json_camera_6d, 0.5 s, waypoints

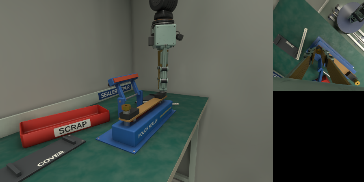R 116 -29 661, 3 97 23, 2 23 -97, 24. Camera 257, -3 -97 -23
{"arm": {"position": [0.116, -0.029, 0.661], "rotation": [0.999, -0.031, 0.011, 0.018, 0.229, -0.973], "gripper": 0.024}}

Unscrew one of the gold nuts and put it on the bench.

{"arm": {"position": [0.116, -0.031, 0.661], "rotation": [0.676, -0.188, 0.712, 0.736, 0.137, -0.663], "gripper": 0.000}}
